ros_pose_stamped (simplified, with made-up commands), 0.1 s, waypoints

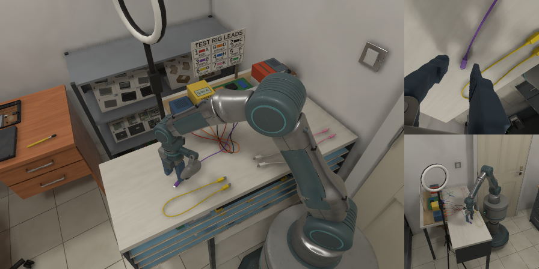R 442 299 55, -7 0 -100, -87 -48 6, 46. Base. Camera -101 427 873, 63 -27 -73, -45 -89 -6
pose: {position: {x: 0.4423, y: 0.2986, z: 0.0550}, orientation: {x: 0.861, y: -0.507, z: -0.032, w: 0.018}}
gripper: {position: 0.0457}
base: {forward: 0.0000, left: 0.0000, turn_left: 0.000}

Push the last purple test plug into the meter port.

pose: {position: {x: 0.4534, y: 0.2995, z: 0.0425}, orientation: {x: 0.853, y: -0.510, z: -0.069, w: 0.081}}
gripper: {position: 0.0197}
base: {forward: 0.0003, left: 0.0001, turn_left: 0.000}
